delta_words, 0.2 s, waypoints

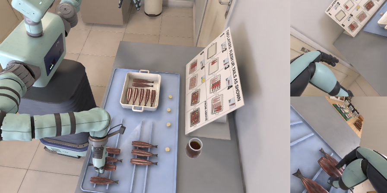R -157 782 246, 0 100 0, -13 0 -99, 11, tips 13 23 104, 13 56 105, 6 37 59. L -87 602 1014, 0 100 0, -98 0 20, 81, tips 13 10 103, 18 -89 104, 3 -90 105. Base. Camera 827, 0 81 59, 100 0 0

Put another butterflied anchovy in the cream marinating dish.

R right 49 up 30 away 112 tipnear 6 tipleft 1 close 11t500504499i501497500m500500500 L right 0 tipaway 0 B500501499
